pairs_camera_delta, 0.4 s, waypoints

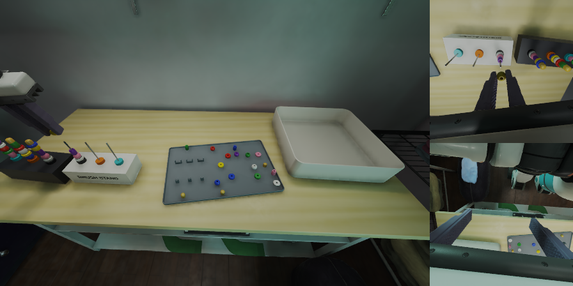R 292 95 117, 0 72 70, -99 -8 8, 128. L -475 -38 453, -3 56 83, -99 10 -11, 19. Base. Camera 505, 0 -72 -70

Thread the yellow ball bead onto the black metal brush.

R: position x=+0 y=+0 z=+0 | L: position x=+1 y=+19 z=+19 grip=-19 | base forward=+0 left=+0 turn_left=+0.0
